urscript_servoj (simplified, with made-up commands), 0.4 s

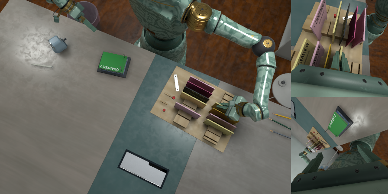R joints 86 65 -48 122 -89 103 -138, 415 -189 985, -12 62 -77, -28 -77 -57, 110. L joints 112 103 -104 81 -92 114 -145, 342 558 843, 6 -61 -79, -99 -11 1, 4. Torso joints 184. Base. Camera 765 429 1991, -20 -17 -96, -59 81 -2
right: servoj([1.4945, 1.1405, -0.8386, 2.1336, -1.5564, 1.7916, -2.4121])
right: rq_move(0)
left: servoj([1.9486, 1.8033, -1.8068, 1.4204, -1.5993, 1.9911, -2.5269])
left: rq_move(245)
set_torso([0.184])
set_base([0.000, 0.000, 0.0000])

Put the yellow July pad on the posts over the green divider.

left: servoj([1.8858, 1.8028, -1.4796, 1.4492, -1.7853, 2.3165, -2.5326])
left: rq_move(255)
set_base([0.000, 0.000, -0.0002])
